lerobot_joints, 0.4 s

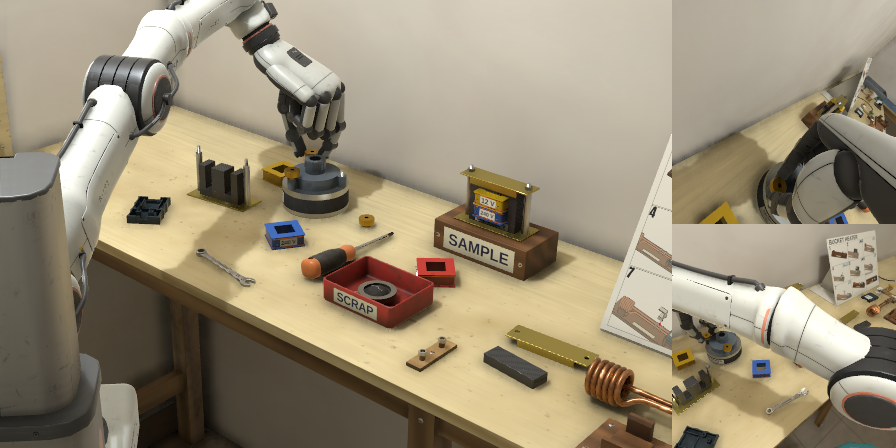R joints 20 59 32 -74 114 58, 714 -376 86, 1 0 -100, -45 -89 -1, 8, tips 21 46 177, 22 87 178, 9 64 89, -14 61 79, -31 59 72. Torso joints 371. Base. Camera -1066 -262 799, 90 -8 -43, -8 -100 1
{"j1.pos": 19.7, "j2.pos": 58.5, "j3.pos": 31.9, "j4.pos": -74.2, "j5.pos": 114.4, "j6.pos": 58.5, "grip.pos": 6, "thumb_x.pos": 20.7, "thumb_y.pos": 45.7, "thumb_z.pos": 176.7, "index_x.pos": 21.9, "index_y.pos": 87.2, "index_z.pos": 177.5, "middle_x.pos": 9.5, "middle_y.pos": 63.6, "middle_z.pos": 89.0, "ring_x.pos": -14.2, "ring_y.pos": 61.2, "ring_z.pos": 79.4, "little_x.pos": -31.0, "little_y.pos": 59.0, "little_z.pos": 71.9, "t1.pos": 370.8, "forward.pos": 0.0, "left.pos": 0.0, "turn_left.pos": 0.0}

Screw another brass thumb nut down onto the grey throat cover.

{"j1.pos": 20.5, "j2.pos": 46.5, "j3.pos": 52.6, "j4.pos": -63.6, "j5.pos": 90.5, "j6.pos": 60.7, "grip.pos": 9, "thumb_x.pos": 20.5, "thumb_y.pos": 42.8, "thumb_z.pos": 177.1, "index_x.pos": 21.8, "index_y.pos": 89.6, "index_z.pos": 177.7, "middle_x.pos": 9.4, "middle_y.pos": 63.8, "middle_z.pos": 89.5, "ring_x.pos": -14.1, "ring_y.pos": 60.3, "ring_z.pos": 79.4, "little_x.pos": -30.2, "little_y.pos": 58.5, "little_z.pos": 72.8, "t1.pos": 370.7, "forward.pos": 0.1, "left.pos": -0.1, "turn_left.pos": 0.0}
